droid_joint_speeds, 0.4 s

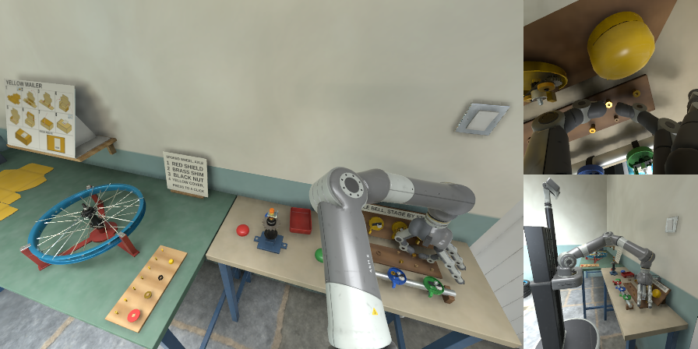R joints -20 64 -75 97 37 83 25, 557 -284 26, -4 -7 -100, -47 -88 8, 13, tips 0 -19 158, 30 124 157, 0 17 160, -30 125 157. Torso joints 653. Base. Camera 24 175 734, 76 17 -62, 22 -98 0

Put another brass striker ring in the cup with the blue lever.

[0.00, 0.01, 0.00, 0.00, 0.01, 0.00, 0.00, 0.93, 0.000, 0.008, 0.000, 0.000, 0.000, 0.000, 0.000, -0.005, 0.000, 0.000, 0.000, 0.000, -0.001, 0.000, 0.000, 0.000]
